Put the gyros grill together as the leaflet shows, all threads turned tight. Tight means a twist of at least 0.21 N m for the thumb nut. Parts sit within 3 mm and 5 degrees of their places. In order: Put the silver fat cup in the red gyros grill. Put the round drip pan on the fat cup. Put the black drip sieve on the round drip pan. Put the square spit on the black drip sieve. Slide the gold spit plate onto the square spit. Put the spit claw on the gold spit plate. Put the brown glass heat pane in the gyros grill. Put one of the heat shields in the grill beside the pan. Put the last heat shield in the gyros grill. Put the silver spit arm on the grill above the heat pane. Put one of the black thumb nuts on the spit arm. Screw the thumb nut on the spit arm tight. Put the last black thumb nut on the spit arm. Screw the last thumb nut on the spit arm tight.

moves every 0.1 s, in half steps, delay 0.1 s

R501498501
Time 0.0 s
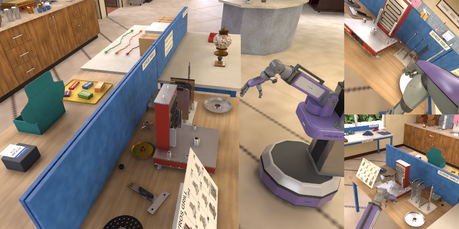C536 R626695578500600500401500513093t515490622i521603619m504605623r487605619l472601598e675658583

R501496501
R501492501e499494501
R500484503e500484500
R500474503e499476501
R501466501e500468500
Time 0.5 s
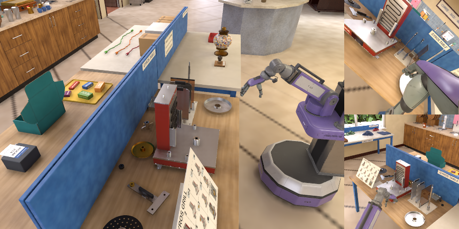C536 R626694578500600500401500513093t515490622i521603619m504605623r487605619l472601598e675656583

R501460501e500462500
R501450501e500452500
R501444501e500446500
R501444501e500446500
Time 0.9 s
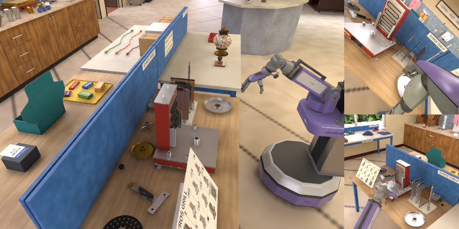C536 R626686578500600500401500513093t515490622i521603619m504605623r487605619l472601598e675649583

R501448501e500450500
R500452503e499454501
R500454503e499454501
R501454501e500456500
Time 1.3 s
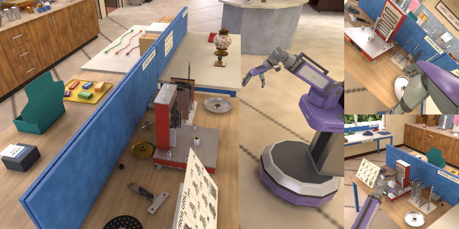C536 R626676578500600500401500513093t515490622i521603619m504605623r487605619l472601598e675638583

R501456501e500458500
R501458501e500460500
R500462503e500462500
R501458501e500458500
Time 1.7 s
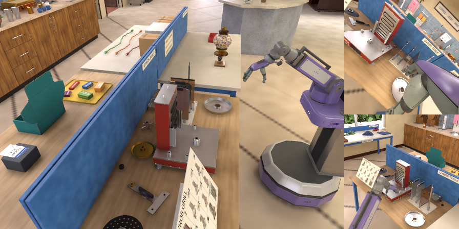C536 R626667578500600500401500513093t515490622i521603619m504605623r487605619l472601598e675630583

R501454501e500454500
R501448501e500450500
R500452503e500452503
R500454503e499456501
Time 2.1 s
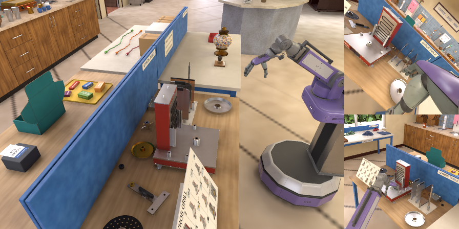C536 R626658578500600500401500513093t515490622i521603619m504605623r487605619l472601598e675621583

R501456501e500458500
R501460501e501460501
R501460501e501460501
R501460504e501460501
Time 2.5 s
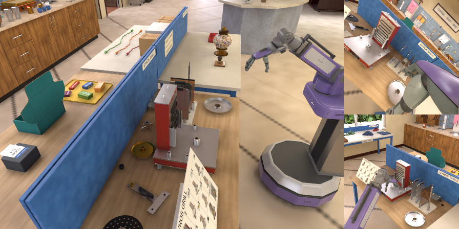C536 R626649578500600500401500513093t515490622i521603619m504605623r487605619l472601598e675612583

R503458503e501458501
R501452501e500454500
R501452501e500454500
R500458503e499460499
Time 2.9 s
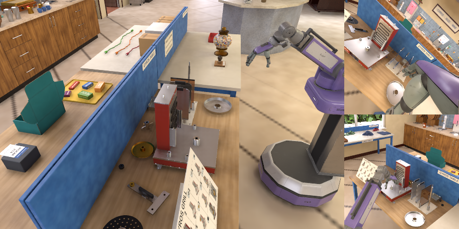C536 R626641578500600500401500513093t515490622i521603619m504605623r487605619l472601598e675604583

R500464503e500464500
R501460501e500460500
R501454501e500456500
R501454501e500456500
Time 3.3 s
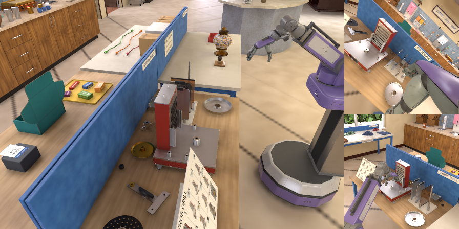C536 R626633578500600500401500513093t515490622i521603619m504605623r487605619l472601598e675596583

R501462501e500462500
R503460503e501460501
R501452504e501452501
R500448503e499450501
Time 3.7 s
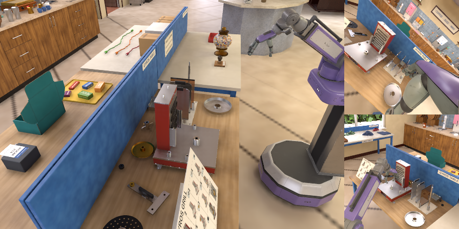C536 R626625578500600500401500513093t515490622i521603619m504605623r487605619l472601598e675588583

R501454501e499456501
R501462501e500462500
R501470501e501468501
R500478503
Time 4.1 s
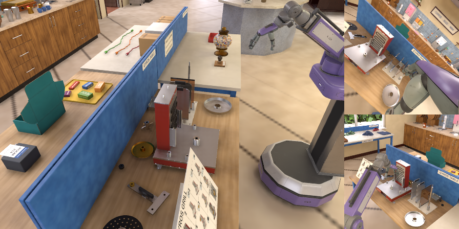C536 R626616578500600500401500513093t515490622i521603619m504605623r487605619l472601598e675579583

R503488503
hold
hold
hold
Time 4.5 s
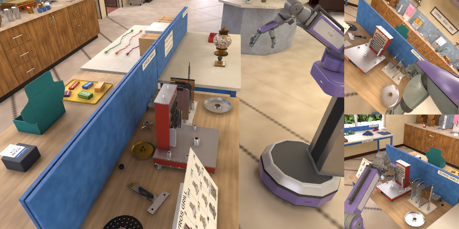C536 R626613578500600500401500513093t515490622i521603619m504605623r487605619l472601598e675576583

hold
Rr500499500
Ri501500500m501500500r500485503l500495503
Ri502500500r500456498l502473507
Rm502500500r503434474l506447497
Ri502500500r504443459l509440476
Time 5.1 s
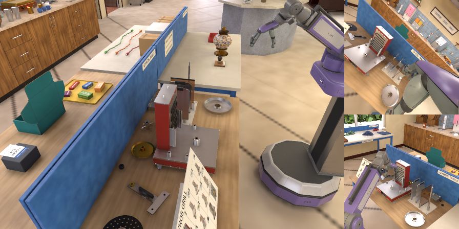C536 R626613578500600500401500513093t515490622i522603619m505605623r487589622l472594602e675576583

Rr504469465l508458469
Rr502491478
R500498503r500498494l502495487
R499500504t500502500i500499500m500499500r500499495l502498493
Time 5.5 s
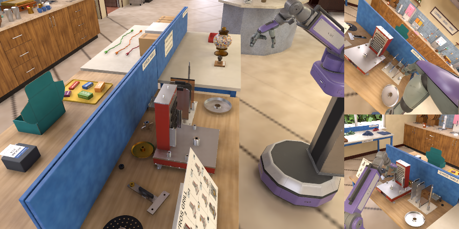C536 R626613578500600500401500513093t515490622i524603619m506605623r491533583l480535577e675576583

R490510515501496501500t500505500i500496501m500495500r500499497
R477524528504490501500t500508500i500493502m500492500
R462546546507484501500t500510500i500491503m500489500
R453562561508478503500t500511500i500491503m500489500
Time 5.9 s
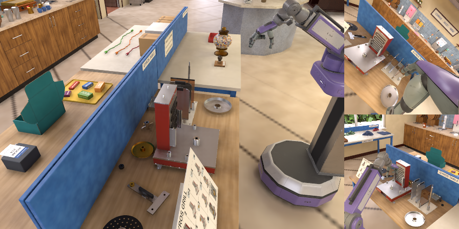C536 R624616581500600502400500510090t515495622i524600620m506601623r491531579l482532571e673578585

R447572572510476504500t500511500i500491502m500489500
R446572573511474506500t500511500i500491501m500489500
R450574575511472506500t500509500i500491501m500489500
R458572578513472507500t500507500i500495500m500495500
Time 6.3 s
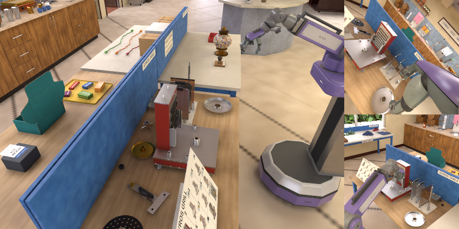C536 R613629593497600508400498494065t515507622i524588623m506587623r491531579l482532570e665589596

R475572583513470507500t500506500i500496500m500495500
R488572588514468509500
R497570588514466509500t500499500i500496500
R499568585513468507500t500499500
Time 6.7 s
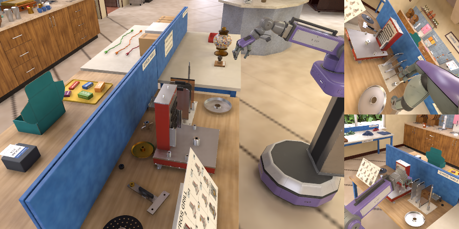C536 R607644609491598515404495473050t515516622i524582623m506580623r491531579l482532570e661601611

R500554568511474506500t499500500
R498538549507482504500t500505499i500498500m500496499r500500498
R500516525506490503500t500499500i500499500m501500500r500500499
Rt500502500i500499500m500499500
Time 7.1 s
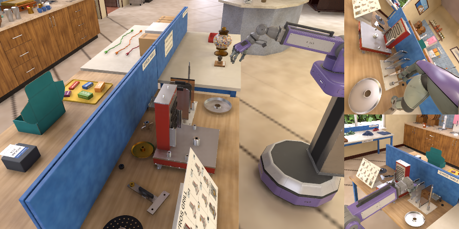C536 R606655623484597520411494455048t515516622i524579623m506578623r491531578l482532570e662611623

R501498501t500499500i500501500m500502500
hold
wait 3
R503498500
hold
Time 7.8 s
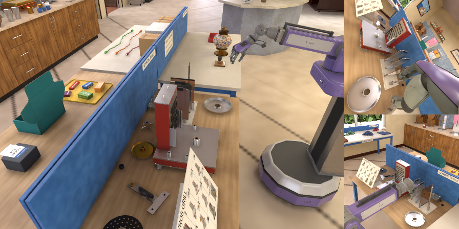C536 R606656625483596521412494453048t515516622i524579623m506579623r491531578l482532570e662612624

hold
R501498501
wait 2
B502501500
B508503499
B517507497
B527511496
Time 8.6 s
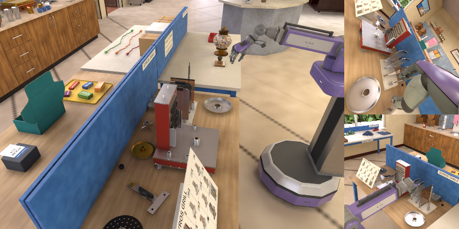C536 R605656624483596521412494454048t515516622i524579623m506579623r491531578l482532570e661612624

B536516494
B545519493
B551522492
B557523491
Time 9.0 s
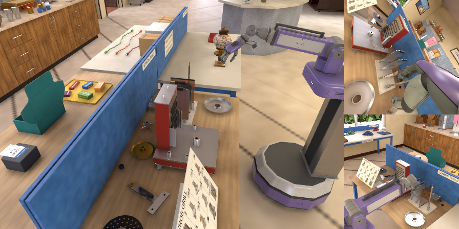C536 R589656623483596521411494455048t515516622i524579623m506579623r491531578l482532570e647612622

B562526490
B564527490
B565527490
B566527490
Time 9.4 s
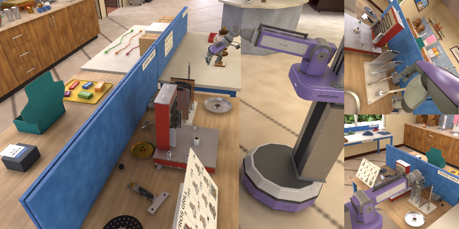C536 R563656620484596522410494458048t515516622i524579623m506579623r491531578l482532570e622612618

B564526490
B560525490
B556523491
B550521492
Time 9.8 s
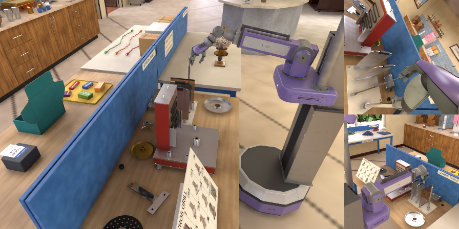C536 R537656619485596522408494460048t515516622i524579623m506579623r491531578l482532570e595612615

B542518494
B533514495
B524510496
B514506497
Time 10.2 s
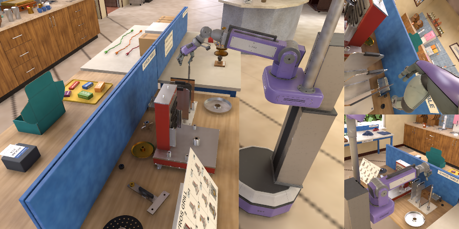C536 R520656618485596522408495462048t515516622i524579623m506579623r491531578l482532570e577612613

hold
hold
hold
hold
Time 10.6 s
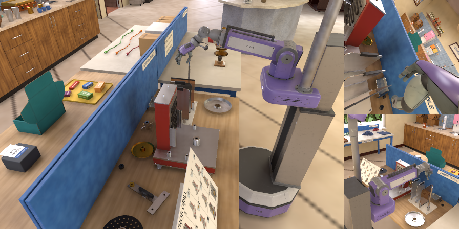C536 R518656618485596522408494462048t515516622i524579623m506579623r491531578l482532570e573612613

hold
hold
hold
R491508517503494503500
R480518534506486503500
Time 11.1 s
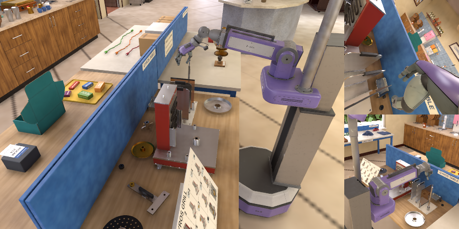C536 R518656619485596523408494462048t515516622i524579623m506579623r491531578l482532570e573612613

R467532558508476506500
R459542572511470506500
R454550579513466510500
R458556578513464510500
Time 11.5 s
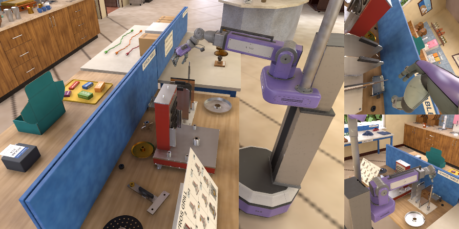C536 R510663630477594525416494446048t515516622i524579623m506579623r491531578l482532570e567617623

R467564572513466510500
R473572566513466510500
R477580559513466510500
R478584552513466510500
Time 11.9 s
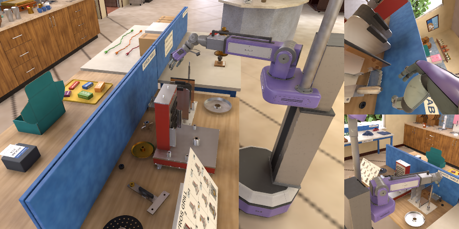C536 R503677644465590526432494427048t515516622i524579623m506579623r491531578l482532570e560628639

R471588542511466511500
R463592531511466511500
R455592517508468511500
R448590504508472511500
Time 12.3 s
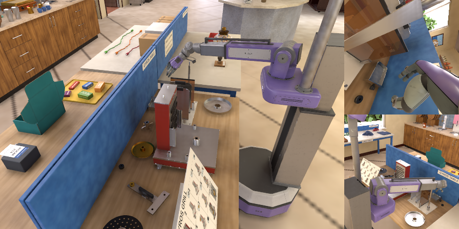C536 R496695652452585523451496413048t515516622i524579623m506579623r491531578l482532570e553645652

R443588497507474510500
R442588493508474509500
R441586491507474510500
R442584493507474510500
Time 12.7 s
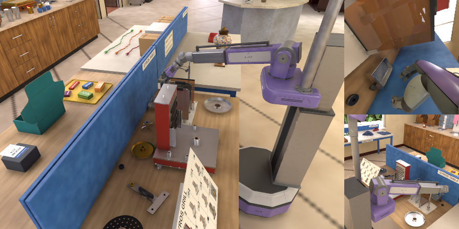C536 R484713651443580517468498405048t515516622i524579623m506579623r491531578l482532570e541662657

R452576494506478509500
R465568496504484507500
R482550498
R496534499501498501500
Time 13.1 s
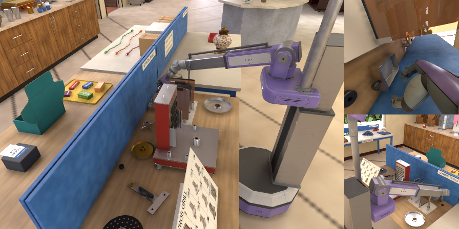C536 R474728650437576512482500402048t515516622i524579623m506579623r491531578l482532570e530677660

R503514500
hold
hold
hold
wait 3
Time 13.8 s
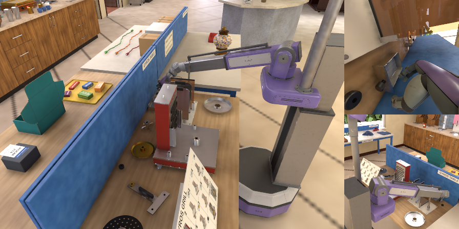C536 R474731650437576512482500402048t515516622i524579623m506579623r491531578l482532570e529682660

R501520501500504500500
R501540504499506499500
R501548504499506499500
R501540501
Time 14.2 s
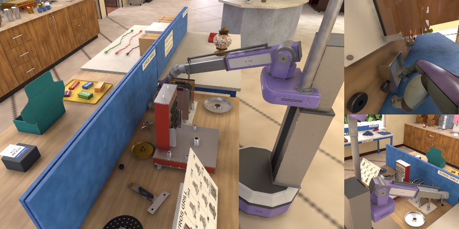C536 R474737651437577513479500402048t515516622i524579623m506579623r491531578l482532570e529685660

R503538500
R503534500
R501520501
hold
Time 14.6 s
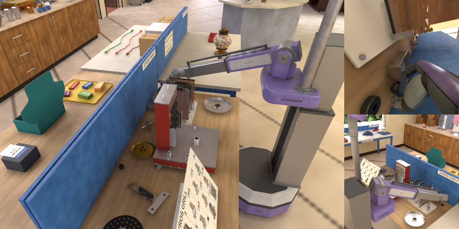C536 R474744651438577514478500402048t515516622i524579623m506579623r491531578l482532570e529693660

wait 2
R501500499t500503500i500497500m500497500
R501504499t500505500i500496500m500496500
Rt500504500i500496500m500496500
Rt500503500i500494500m500496500
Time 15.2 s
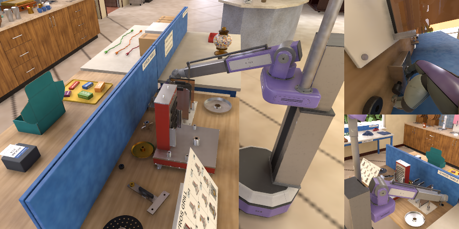C536 R474745651438577514478500402043t515518622i524577623m506577623r491531578l482532570e528694660

Rt500503500i500494500m500496500
Ri500494500m500496500
Rt500503500i500493500m500496500
Rt500504500i500499500m500496500
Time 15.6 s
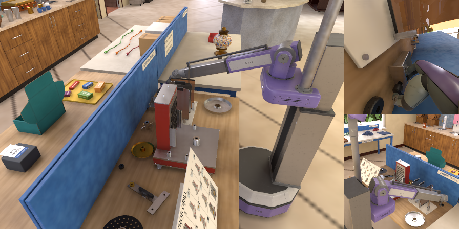C536 R474745651438577514478500402034t515522622i524571623m506572623r491531578l482532570e528694660

Rt500499500m500496500
Rt500501500i500498500m500501500
Rt501517496i498486498m500493498r500499498l501500499
Rt504534487i497478495m500485494r500499496l501499496
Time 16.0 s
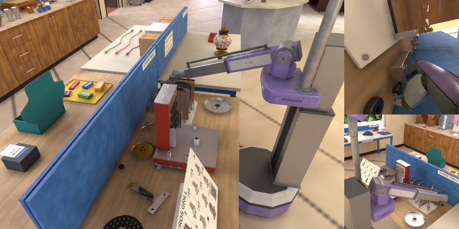C536 R474745651438577514478500402033t515522622i524570624m506570623r491531578l482532570e528694660

Rt506543478i496473491m499478490l502499496
Rm499480491r500499496l502499496
Rt506543478i497473492m499479491r500499496l502500496
R503490500r500499496l501499496
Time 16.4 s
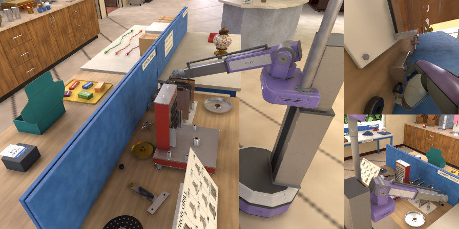C536 R474746651438577514478500402028t515524622i522568623m506568622r492530574l483531565e528694660

R503480500r500499496l501499496
R503466500i497472491r500499496l500499496
R503456500
R503462500t508543478i495474492m498478490r500499496l500500498
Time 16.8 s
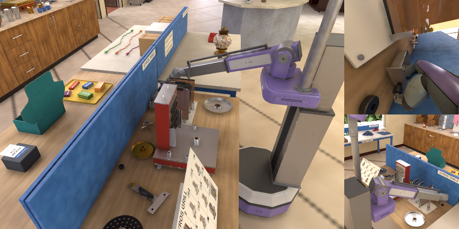C536 R474742651438577514478500402028t513524622i526566623m508568623r492529570l483530560e529692660

R500476500i493476492r500499496l500501498
Rt512544478r500500496
hold
R503498500
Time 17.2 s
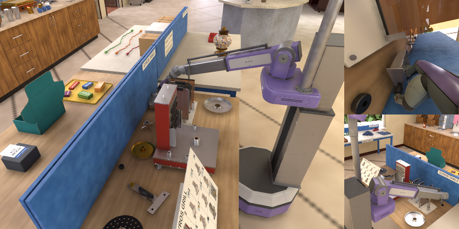C536 R474738651438577514478500402028t512524622i522567623m507568623r492528566l483531557e529687659

R503494500t510544477i499474492r500500497l501500500
R507476499499502501500
R510450496499504501500
R516418490499506501500
